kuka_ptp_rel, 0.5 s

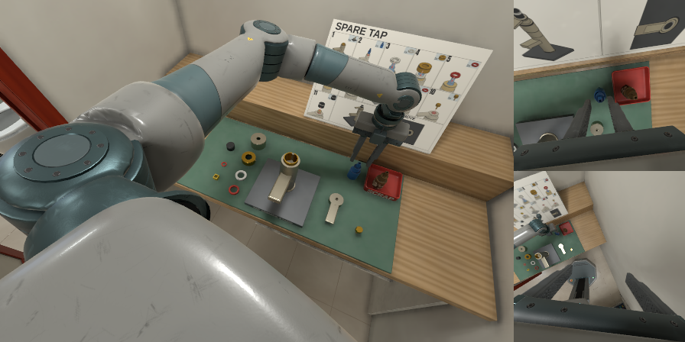R joints 164 18 -129 76 -33 109 -127, 463 -183 776, 4 -13 -99, -22 -97 12, 128. L joints 80 25 -97 82 -98 78 -102, 670 130 106, 0 0 -100, 33 -94 0, 40. Torso joints 854. Base. Head 44 56. Camera 107 50 717, 40 39 -83, 70 -72 0

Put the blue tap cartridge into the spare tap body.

R: PTP_REL {A1 0.04, A2 0.00, A3 0.01, A4 0.06, A5 0.02, A6 -0.02, A7 0.04}
L: PTP_REL {A1 -2.77, A2 -1.04, A3 -0.83, A4 -2.76, A5 -1.74, A6 -2.57, A7 -1.03}
